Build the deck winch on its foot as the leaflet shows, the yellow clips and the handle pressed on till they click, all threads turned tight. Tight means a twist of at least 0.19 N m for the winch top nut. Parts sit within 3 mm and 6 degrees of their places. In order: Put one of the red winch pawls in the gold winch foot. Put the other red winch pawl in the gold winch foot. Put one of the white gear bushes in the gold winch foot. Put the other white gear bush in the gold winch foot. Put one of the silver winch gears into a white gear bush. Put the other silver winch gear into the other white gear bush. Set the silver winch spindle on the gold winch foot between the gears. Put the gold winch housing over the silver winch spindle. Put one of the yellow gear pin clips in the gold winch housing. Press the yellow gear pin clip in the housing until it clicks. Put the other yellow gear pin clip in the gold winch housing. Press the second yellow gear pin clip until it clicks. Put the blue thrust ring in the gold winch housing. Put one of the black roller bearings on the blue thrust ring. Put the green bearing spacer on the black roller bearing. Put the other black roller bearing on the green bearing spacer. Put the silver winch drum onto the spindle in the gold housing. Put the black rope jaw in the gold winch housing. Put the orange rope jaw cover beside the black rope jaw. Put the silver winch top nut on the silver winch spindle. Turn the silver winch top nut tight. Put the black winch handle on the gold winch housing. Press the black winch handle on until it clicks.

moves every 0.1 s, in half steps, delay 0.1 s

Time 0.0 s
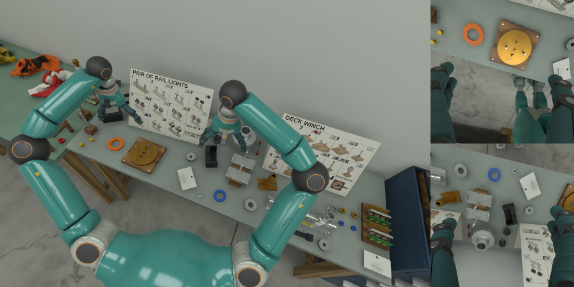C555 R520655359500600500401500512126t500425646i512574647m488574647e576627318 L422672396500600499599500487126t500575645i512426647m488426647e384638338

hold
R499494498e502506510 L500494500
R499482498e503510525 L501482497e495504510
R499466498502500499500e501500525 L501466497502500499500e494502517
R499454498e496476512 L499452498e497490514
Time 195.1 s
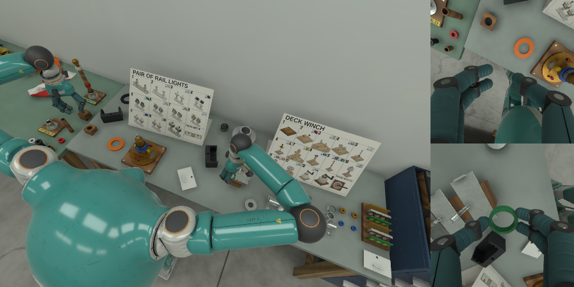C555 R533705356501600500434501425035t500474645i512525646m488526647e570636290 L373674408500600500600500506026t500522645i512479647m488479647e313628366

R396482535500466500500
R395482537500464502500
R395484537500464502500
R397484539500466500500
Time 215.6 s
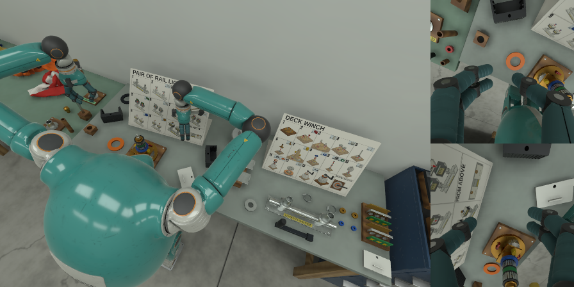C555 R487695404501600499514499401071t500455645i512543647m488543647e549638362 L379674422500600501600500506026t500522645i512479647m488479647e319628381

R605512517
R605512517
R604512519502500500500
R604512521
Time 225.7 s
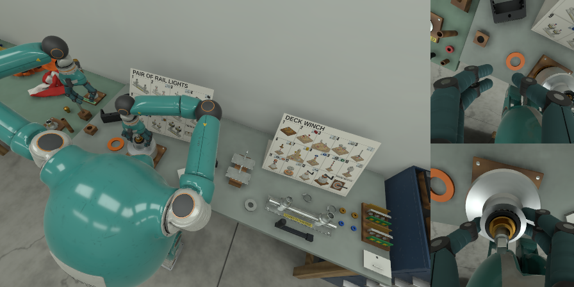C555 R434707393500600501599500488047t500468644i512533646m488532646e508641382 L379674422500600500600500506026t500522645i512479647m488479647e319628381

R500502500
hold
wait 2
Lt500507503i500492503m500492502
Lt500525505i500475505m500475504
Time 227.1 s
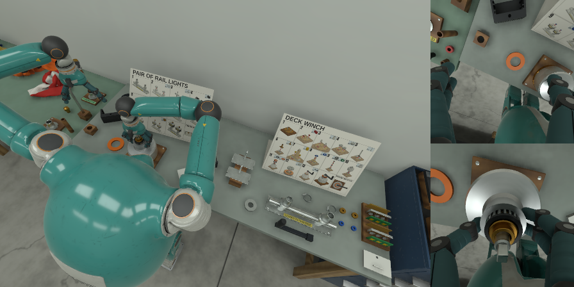C555 R434708393500600501599500488047t500468644i512533646m488532646e508641382 L379674422500600500600500506126t500574646i512426647m488426646e319628381

Rt500499500i500501500m500501500 L504536545500494498500t500489500m500512500
Rt500498500i500502500m500502500 L506554568501486496500t500490499i500510499m500511499
R500496498t500497500i500503500m500503500 L505564580501478494500t500493499i500510499m500511499
R502472498t500497500i500504500m500504500 L506570587501474494500t500494500i500511500m500512500
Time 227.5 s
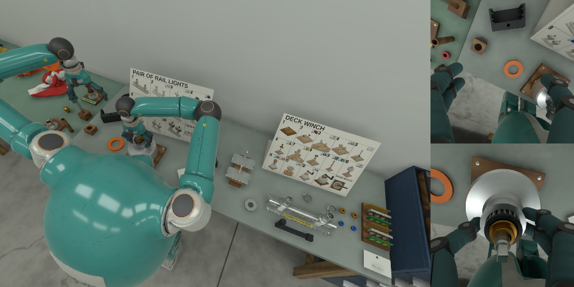C555 R434708393500600501599500488052t500465645i512535646m488534646e508641382 L380681431501600500599499511107t500563646i512439647m488439647e321630386

R506442499t500494500i500506500m500507500 L506572589503472494500t500495500i500512500m500513500
R517418495500504500500t500495501i500504500m500505500 L506572589503472493500t500494500i500513498m500513496
R533408488498508500500 L508572587503474493500t500492500i500512494m500512492
R555414480498514500500 L509576585503474494500t500492500i500513488m500513486
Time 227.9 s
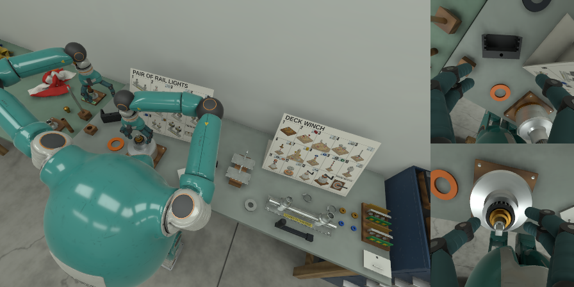C555 R436697392500600502599500487062t500460645i512540646m488539646e510635380 L381696450506600501595494530085t500556646i512453646m488454646e326636396

R576430472500518500500 L511578581503474494500t500491499i500512486m500512488
R592452466500518500500 L514580580505474493500t500491495i500511490m500511492e537536543
R600470464498518500500 L516580578505472495500t500490491i500510495m500510497
R605482462498518500500 L516578576505474495500t500490488i500509499m500506499
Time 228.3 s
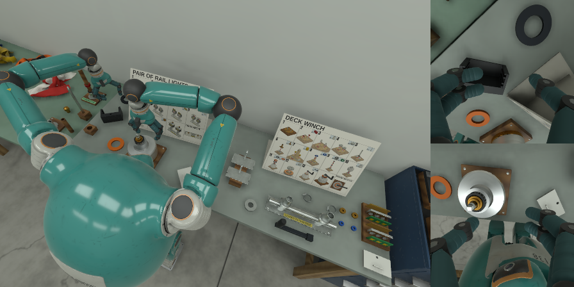C555 R451682387500600502597500476064t500458645i512540646m488540646e525627374 L383714467510599504587489547058t500545644i512469632m488470632e333645407

R607488461498518500500 L515578570505476495500t500488488i500506499m500506499
R605488461498518500500 L513564559505484497500t500490492i500505500m500505500
R605488461498518500500e591496417 L512548543t500492496m500504500
R605490461498520500500e584496408 L506526523t500494499
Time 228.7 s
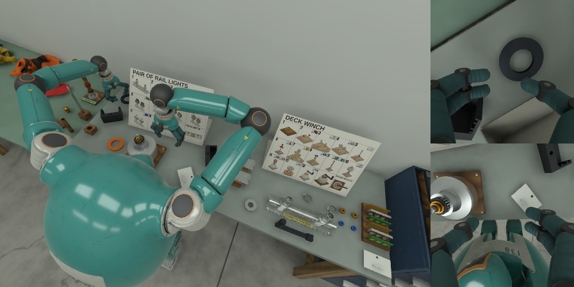C555 R473679379500600501593500463064t500458645i512540646m488540646e546627360 L386729482512599508578485561036t500531631i512478631m488478631e343655415

R605490459498518500500 Lt500495500
R605490459498518498500
R605492461500518498500 Lt500494498i500504498m500504498
R605494461498518500500 Lt500499499i500502499m500501499
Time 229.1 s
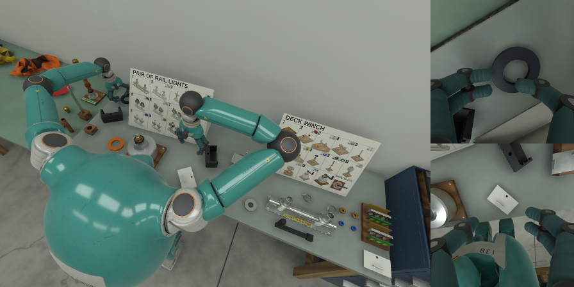C555 R496677370500600501587500450064t500458645i512540646m488540646e564627338 L387733485512599509578485561028t500524630i512479631m488480631e346657417

R607494461498518500500 Lt500496498i500504498m500504498
R607494463498520498500 Lt500499501i500498501m500498501
R607494463500520498500 Lt500499501i500498501
R608496465500518500500
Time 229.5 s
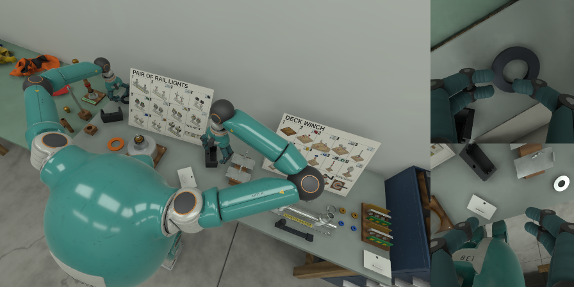C555 R519675362500600500579500439064t500458645i512540646m488540646e573629311 L387733485512599509578485561021t500521628i512482629m488483629e346657417

R610496466498518500500
R608498467498516498500
R599498470500512498500
R582498475500506498500
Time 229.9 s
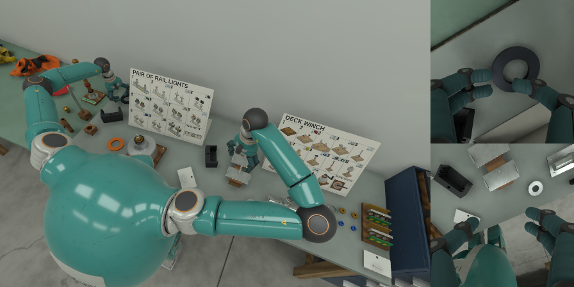C555 R542675355499600500570500429064t500458645i512540646m488540646e572629287 L387733485512599509578485561024t500521629i512480631m488480630e346657417

R563498481
R534498490
hold
R500500500
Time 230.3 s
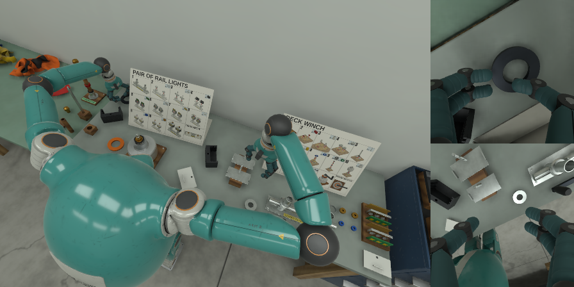C555 R555674351499600500568501427064t500458645i512540646m488540646e569628277 L387733485512599509578485561024t500521629i512480631m488480630e346657417

hold
Lt500515510
Lt500517511
Lt500514510
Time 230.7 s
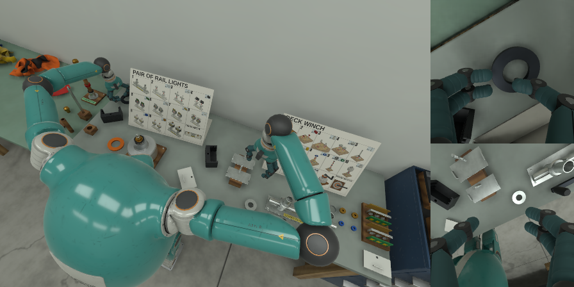C555 R555674351500600500568500427064t500458645i512540646m488540646e569628277 L387733485512599509578485561026t500523631i512480631m488480630e346657417

Lt500514508
Lt500514506
Lt500516505
Lt500517503
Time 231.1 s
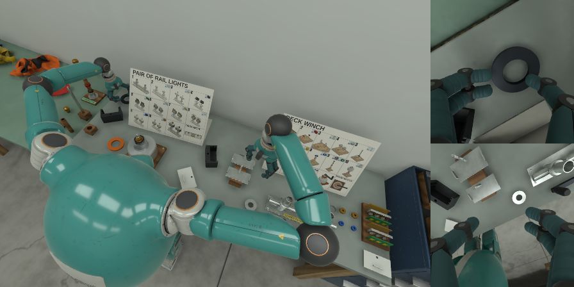C555 R555674351500600500568500427064t500458645i512540646m488540646e569628277 L387733485512599509578485561047t500544644i512480631m488480630e346657417

Lt500518501
Lt500518499
Lt500518497
Lt500514497
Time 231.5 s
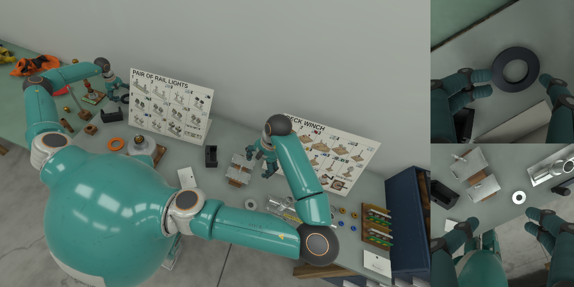C555 R555674351500600500568500427064t500458645i512540646m488540646e569628277 L387733485512599509578485561068t500565647i512480631m488480630e346657417

hold
hold
L502512500
L502522498
